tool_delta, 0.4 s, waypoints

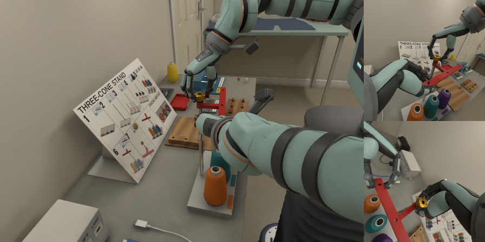R 27 283 535, 1 100 -1, -97 1 -22, 21, tips 12 23 104, 21 57 105, 5 57 105. L 63 311 445, 36 57 74, 90 0 -44, 13, tips 13 -24 105, 20 -50 106, 6 -49 105. Base. Camera 587, -4 55 83, 100 7 0

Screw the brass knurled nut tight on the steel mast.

R500501500499500597485t503509498i498495498m501494498 L500500500500500500487t501493498i499505498m500502498 B500500500
